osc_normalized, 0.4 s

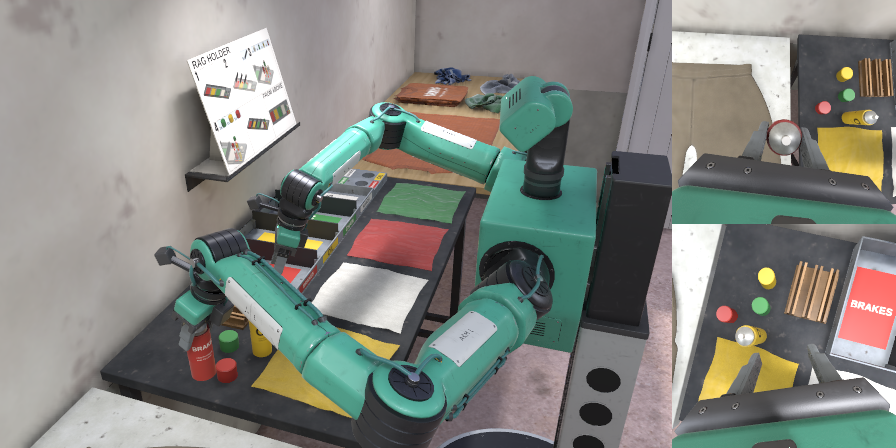R 604 127 176, 31 14 -94, 42 -91 0, 67. L 585 474 251, 41 -8 -91, -17 -99 1, 44. Base. Camera 25 1179 922, 33 -82 -47, -93 -36 -3

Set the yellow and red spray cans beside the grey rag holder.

[0.032, 0.425, -0.130, -0.002, -0.005, 0.013, -0.23, 0.000, 0.000, 0.000, 0.000, 0.000, 0.000, 0.27, 0.000, 0.000, 0.000]
